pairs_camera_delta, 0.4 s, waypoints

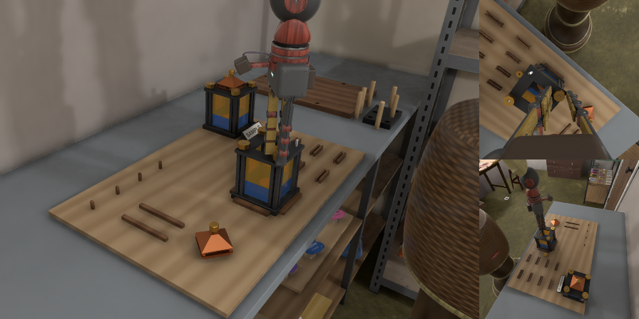R 76 -19 817, -5 87 50, 15 50 -85, 33. Camera 546, 5 -86 -50

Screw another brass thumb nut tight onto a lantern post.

position x=+0 y=+1 z=+0 rotation rx=+1.0 ry=-18.6 rz=-10.9
